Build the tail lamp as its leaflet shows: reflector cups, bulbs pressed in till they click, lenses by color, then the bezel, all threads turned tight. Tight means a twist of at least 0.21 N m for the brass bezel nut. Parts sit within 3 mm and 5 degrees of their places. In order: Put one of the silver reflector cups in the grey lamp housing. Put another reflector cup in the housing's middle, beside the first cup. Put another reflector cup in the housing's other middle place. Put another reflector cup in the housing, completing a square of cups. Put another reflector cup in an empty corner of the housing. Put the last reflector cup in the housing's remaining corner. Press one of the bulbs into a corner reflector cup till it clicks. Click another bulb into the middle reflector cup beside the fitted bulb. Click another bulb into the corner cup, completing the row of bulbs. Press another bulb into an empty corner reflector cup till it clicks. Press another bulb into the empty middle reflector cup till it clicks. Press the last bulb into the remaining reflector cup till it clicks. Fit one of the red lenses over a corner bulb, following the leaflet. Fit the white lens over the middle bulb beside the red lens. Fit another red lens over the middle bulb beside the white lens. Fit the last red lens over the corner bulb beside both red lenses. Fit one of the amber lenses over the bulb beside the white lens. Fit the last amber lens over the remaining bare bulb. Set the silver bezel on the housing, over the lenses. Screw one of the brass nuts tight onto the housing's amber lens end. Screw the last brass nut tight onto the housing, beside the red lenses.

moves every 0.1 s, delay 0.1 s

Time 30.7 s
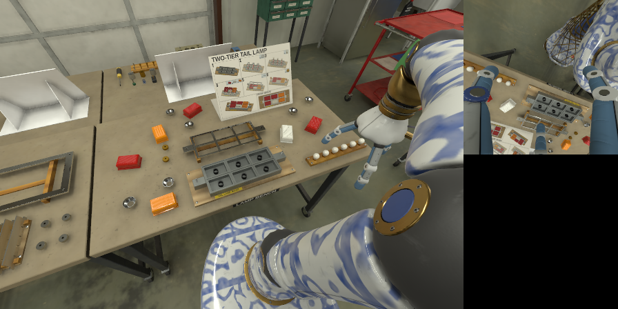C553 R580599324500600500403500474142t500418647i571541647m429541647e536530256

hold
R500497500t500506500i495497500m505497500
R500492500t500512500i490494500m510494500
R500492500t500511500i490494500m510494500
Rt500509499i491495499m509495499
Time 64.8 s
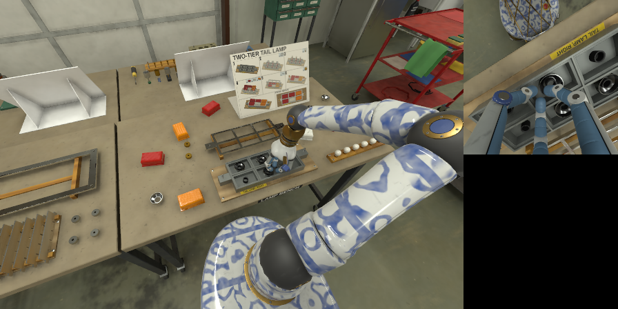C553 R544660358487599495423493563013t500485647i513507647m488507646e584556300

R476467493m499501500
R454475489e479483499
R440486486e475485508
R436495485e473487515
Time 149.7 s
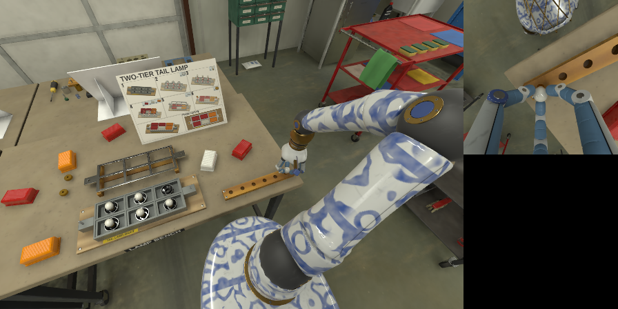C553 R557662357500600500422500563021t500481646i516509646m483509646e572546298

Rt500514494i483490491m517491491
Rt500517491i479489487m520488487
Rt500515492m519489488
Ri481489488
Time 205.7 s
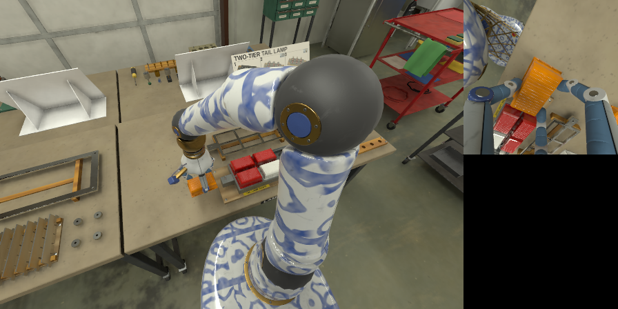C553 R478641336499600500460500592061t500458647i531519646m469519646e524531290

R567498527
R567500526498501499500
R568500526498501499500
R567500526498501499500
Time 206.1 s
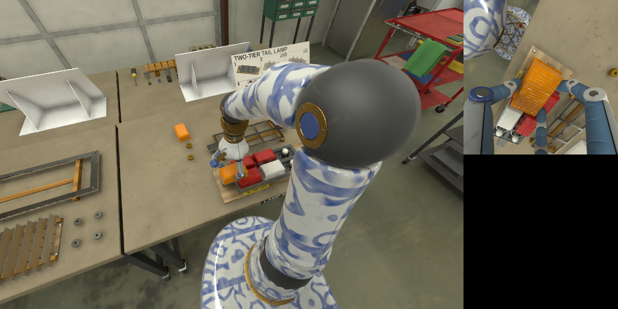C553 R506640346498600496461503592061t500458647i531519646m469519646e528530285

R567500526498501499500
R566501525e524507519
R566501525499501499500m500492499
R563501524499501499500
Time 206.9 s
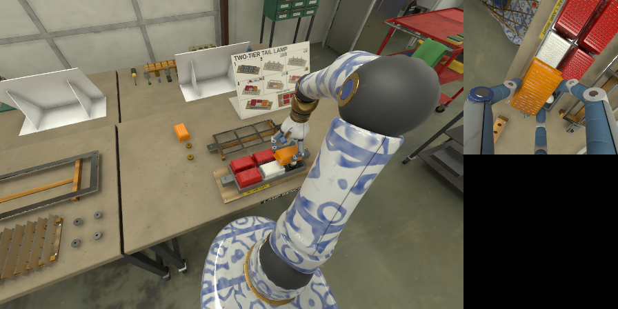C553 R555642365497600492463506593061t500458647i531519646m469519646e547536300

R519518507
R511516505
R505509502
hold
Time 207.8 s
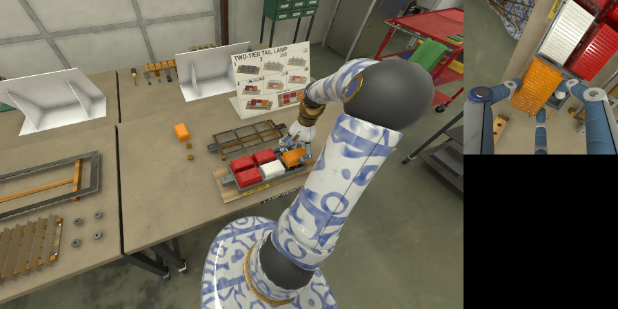C553 R562649367498600492464507593061t500458647i531519646m469519646e553541306

R499513500
R499511500
R500508500
R502503502
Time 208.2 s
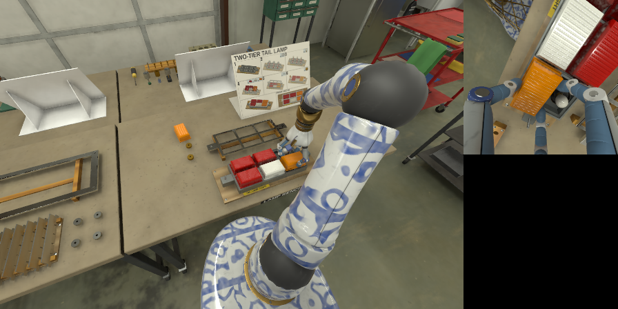C553 R562655367498600491464508593061t500458647i531519646m469519646e554542309

R503501503t500508498i499495499m501496499
Rt500503500i500498500m500498500
Rt500499500i501500500m499500500
Rt500499500i501501500m498501500
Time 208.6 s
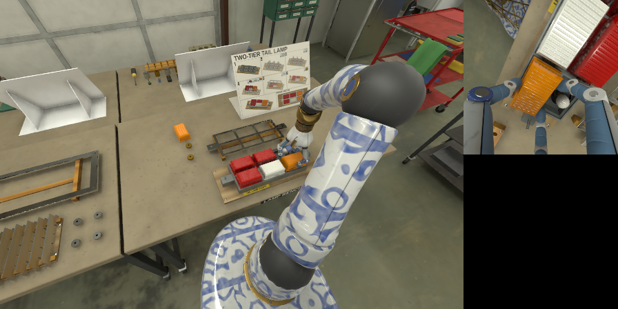C553 R562656368498600491464508593061t500457647i531519646m469519646e554543310

Rt500499500i502501500m498501500
Rt500498500i503501500m497501500
Rt500498500i503501500m497501500
Rt500498500m498501500
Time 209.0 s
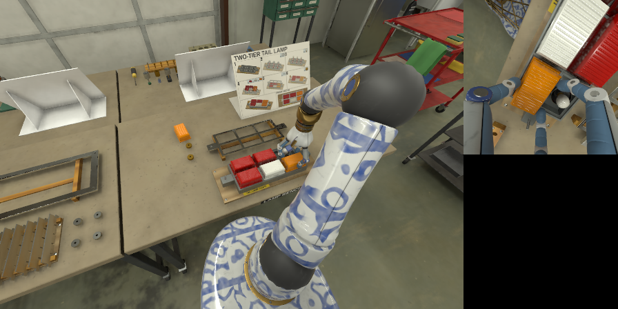C553 R563656368498600491464508593066t500454647i533520646m467520646e554543310

Rt500500499i504502500m497502500
Rt500502500m497502501
R499499500i503501501
hold
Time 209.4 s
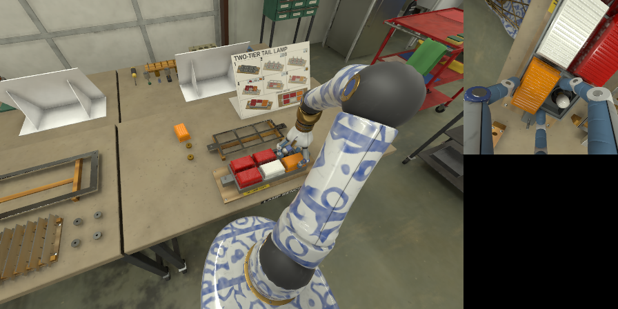C553 R563656368498600491464508593072t500454647i537522646m463522646e554543310

Ri501500500m499500500
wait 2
R497485501500501500500t500495500i505503500m495503500
R490471504500503500500t500494499
R471472511500508500500t500496499i505502500
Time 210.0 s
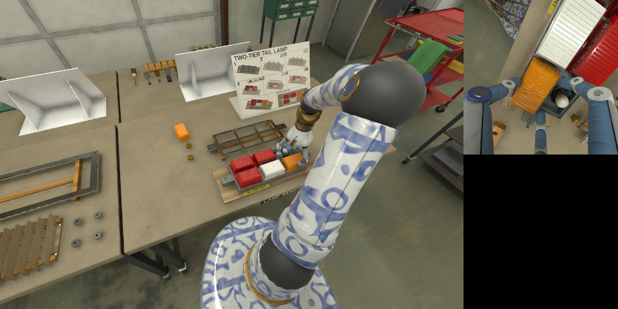C553 R562654368498600491465508593075t500454647i539523646m461523647e553542308

R451483519501513500500t500499500e484498505
R440492524502517499500
R437497524502519500500
R437500524502521500500
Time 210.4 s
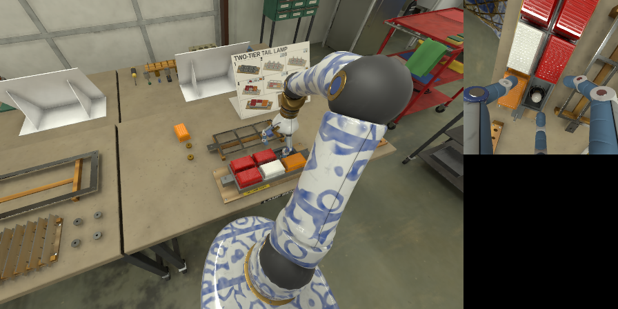C553 R545645375498600493481506598083t500450647i543525646m457525647e546541309

R438500525503522500500
R437500525503523501500
R437500524503524501500
R438500524503525501500
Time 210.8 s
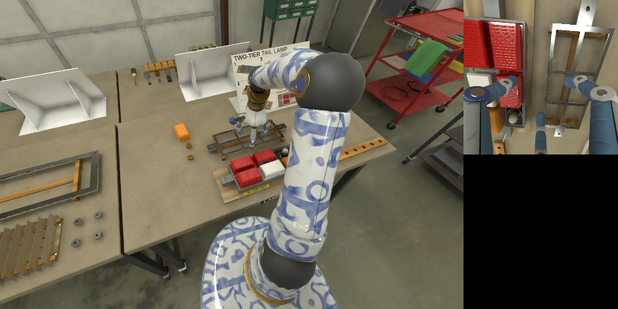C553 R518645386497600497512503599084t500450647i543525646m457525647e536544317

R438500525503526502500
R439500525503525502500
R439500525503525502500
R438500524504524502500
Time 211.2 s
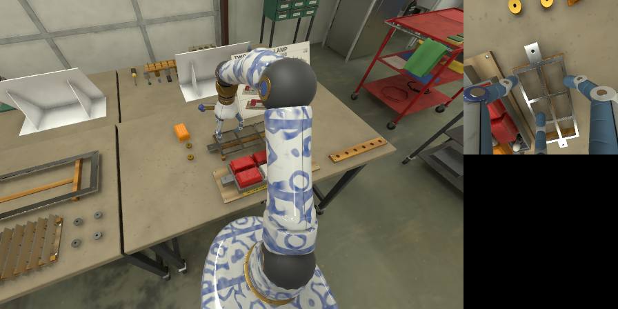C553 R492645396496600502547501588084t500450647i543525646m457525647e523550326

R438500525503523503500
R440502525503522503500e465532518
R443505524503520503500
R449509521503517503500
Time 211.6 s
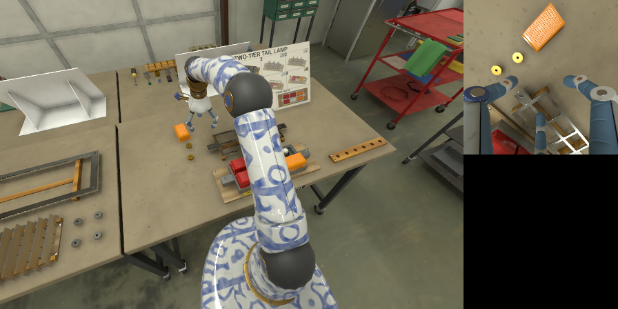C553 R467645407495600506574500567084t500450647i543525646m457525647e507562333

R457514518502513502500
R469521514502510502500
R479526510502508502500
R488523507501505501500
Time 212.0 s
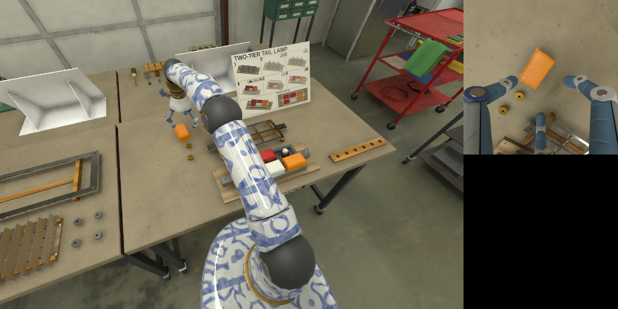C553 R448651414494599510586500551084t500450647i543525646m457525647e494579339

R492518505
R496510503
R499503501
hold
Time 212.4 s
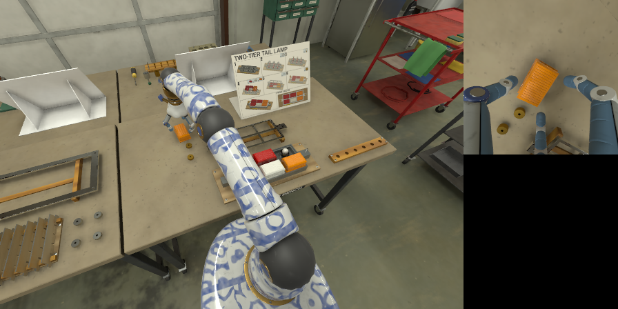C553 R444659416494599510588501547084t500450647i543525646m457525647e491588340

hold
R502511501501501500500
R503521502
R503523502
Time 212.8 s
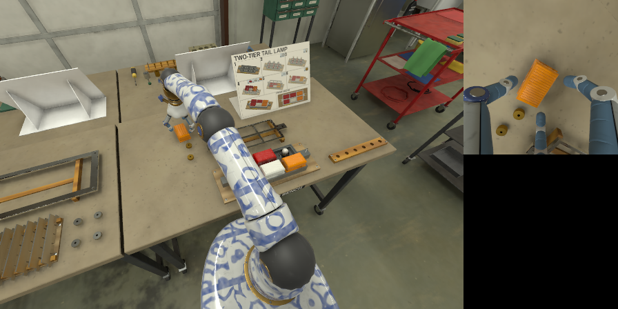C553 R444660416494599511589500547084t500450647i543525646m457525647e491587341

R501517501
R500509500
R500503500
hold
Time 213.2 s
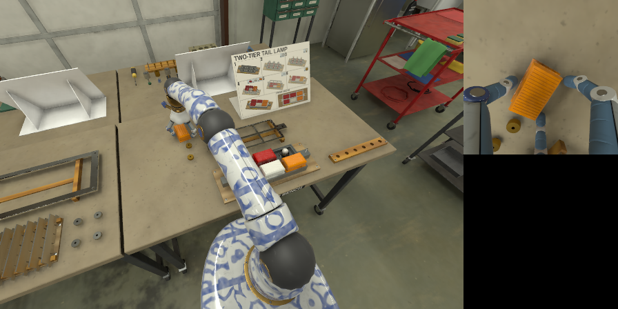C553 R445668417494599512589500546084t500450647i543525646m457525647e491590341

Rt500503500i497499500m502498500
Rt500508500i492496500m507496500
Rt500512500i489494500m510494500
Rt500512500i490494500m510494500
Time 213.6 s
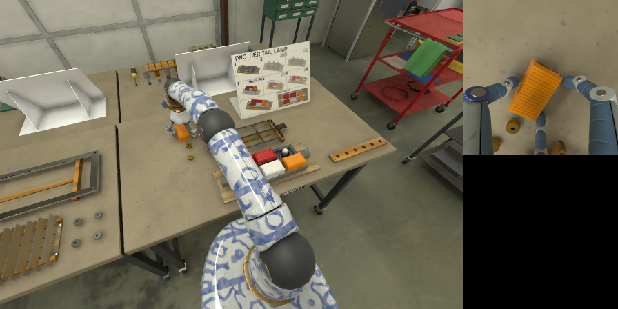C553 R445668417494599512589500546078t500453647i541524646m459523647e491590341

Rt500501500i499499500m501499500
Rt500503499i497497499m503496499
Rt500507498i493494498m507494498
Rt500508498m507494498
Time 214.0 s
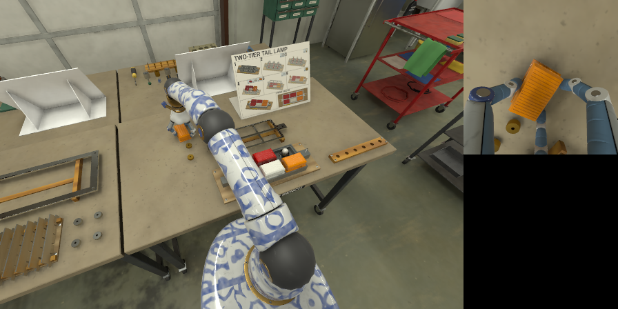C553 R445668417494599512589500546067t500458647i535521646m465521647e491590341

Rt500511498i492493498m508493498
Rt500511498m505494499
Rt500510498i496493499m504494499
Ri497492499
hold
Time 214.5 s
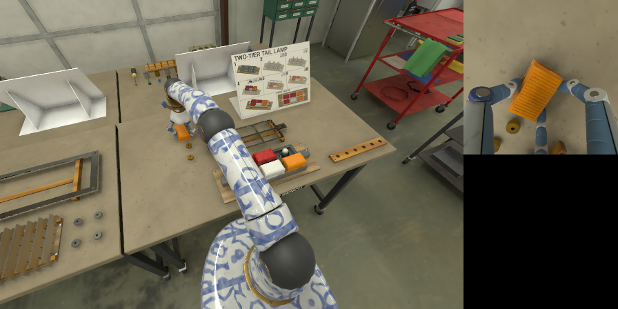C553 R445668417494599512589500546061t500458647i531520646m469520646e491590341

R500498500m503493499
R501488497
R503475494
R507460491500499500500i497492499m502493499
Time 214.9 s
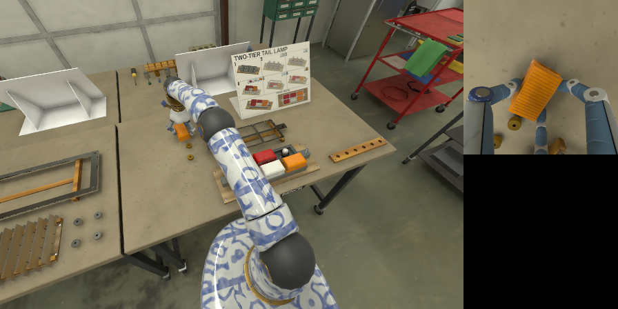C553 R445665416494599512589500546061t500458647i531520646m469519646e491588341

R512450488499497500500
R527451485498491500500
R544459482496485499500i498492499m501493499
R557474482495480498500
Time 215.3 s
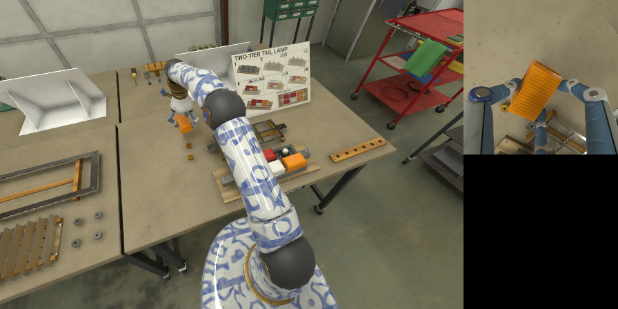C553 R453646411493599510584501554061t500458647i531519646m469519646e497572336

R563488482495477498500e545469492
R566496483494475499500
R569498484494473500500
R567500484494472501500
